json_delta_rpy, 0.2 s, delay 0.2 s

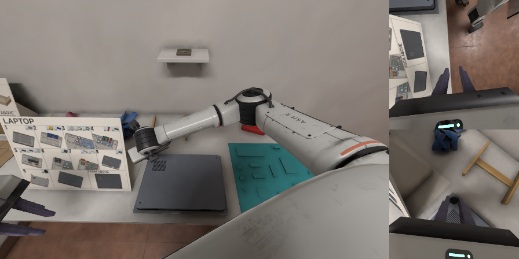R 521 10 850, 45 7 -89, 16 -99 0, 28. L 375 327 918, 0 0 -100, -94 33 0, 31. Base. Head -24 47. Camera 143 -32 1368, 62 -28 -73, -41 -91 0

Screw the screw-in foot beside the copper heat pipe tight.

{"right": {"position": {"x": 0.5, "y": 0.0, "z": -0.1}, "rotation": {"roll": 0.0, "pitch": 0.0, "yaw": 12.9}}, "left": {"grip": 0.25}}
